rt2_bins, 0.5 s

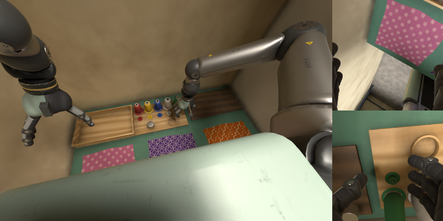R 426 -189 892, 0 1 -100, 0 100 1, 56, tips 0 -38 145, 23 36 147, 0 36 147, -23 36 146. L 314 288 1149, -31 29 -91, 25 -89 -37, 126, tips 0 76 145, 23 -74 147, 0 -74 147, -23 -74 147. Base. Head -12 60. Camera 118 -14 1492, 49 -10 -87, -21 -98 0

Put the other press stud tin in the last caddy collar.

0 154 57 128 128 128 128 141 128 128 128 128 128 128 128 128 128 128 128 128 128 128 128 128 128 128 0 128 128 128 128 128 128 128 128 128 128 128 128 128 128 128 128 128
